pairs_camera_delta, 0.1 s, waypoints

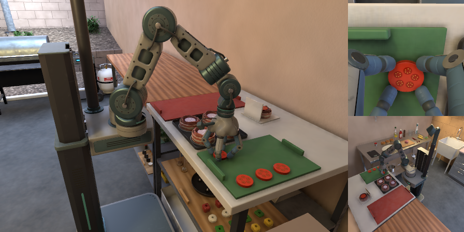R 176 137 863, -1 90 44, 37 -40 84, 48, tips 0 -34 157, 33 0 157, 0 34 157, -33 0 157. Base. Camera 527, 1 -90 -44

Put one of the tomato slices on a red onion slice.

position x=-6 y=-38 z=+1 rotation rx=+0.0 ry=-0.1 rz=-0.2 grip=-16 thumb thumb_x=+0 thumb_y=+3 thumb_z=-1 index index_x=-7 index_y=+0 index_z=-2 middle middle_x=+0 middle_y=-7 middle_z=-2 ring ring_x=+8 ring_y=+0 ring_z=-2 | base forward=+0 left=+0 turn_left=+0.0
